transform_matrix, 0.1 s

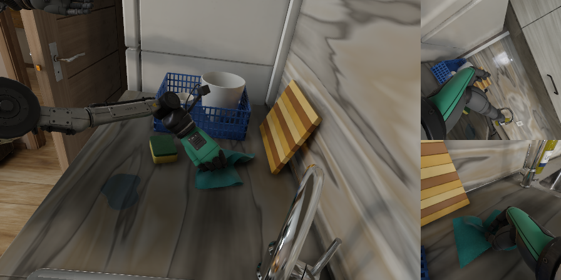R 689 -398 11, 58 -10 -81, -19 -98 -1, 0, tips 18 39 121, 17 55 122, 6 45 63, -10 43 56, -22 42 51. L 508 68 368, -6 -98 17, -99 8 7, 96, tips 15 12 123, 21 -106 124, 4 -106 125, -13 -107 122, -28 -104 102. Camera 232 -758 462, 62 56 -55, 72 -69 11
right matrix: 0.794 -0.195 0.576 0.689 -0.166 -0.981 -0.102 -0.398 0.584 -0.014 -0.811 0.011; gripper: 0.000; thumb: 0.018 0.039 0.121; index: 0.017 0.055 0.122; middle: 0.006 0.045 0.063; ring: -0.010 0.043 0.056; little: -0.022 0.042 0.051
left matrix: 0.087 -0.994 -0.064 0.508 0.168 0.078 -0.983 0.068 0.982 0.074 0.174 0.368; gripper: 0.096; thumb: 0.015 0.012 0.123; index: 0.021 -0.106 0.124; middle: 0.004 -0.106 0.125; ring: -0.013 -0.107 0.122; little: -0.028 -0.104 0.102

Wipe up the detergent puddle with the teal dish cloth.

right matrix: 0.797 -0.195 0.571 0.688 -0.168 -0.981 -0.101 -0.398 0.580 -0.015 -0.815 0.024; thumb: 0.019 0.060 0.113; index: 0.021 0.036 0.114; ring: -0.011 0.043 0.056; little: -0.022 0.041 0.052
left matrix: 0.088 -0.994 -0.064 0.509 0.168 0.078 -0.983 0.067 0.982 0.075 0.174 0.368
